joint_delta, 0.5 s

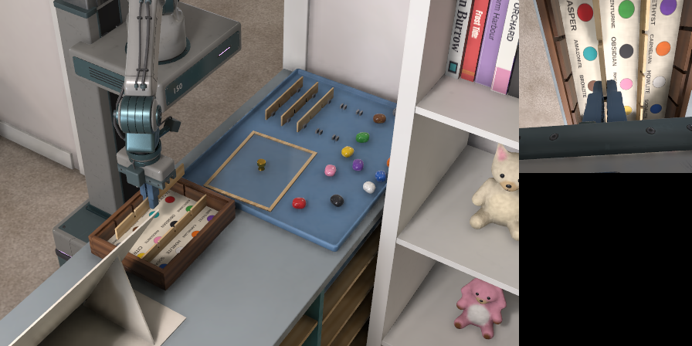R joints 47 42 -10 91 10 49 27, 396 -448 88, 0 2 -100, 100 3 0, 3. Torso joints 493. Base. Camera 1302 -1418 1291, -42 63 -65, 84 55 0

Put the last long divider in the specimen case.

R500515500507506478504497 B500500500
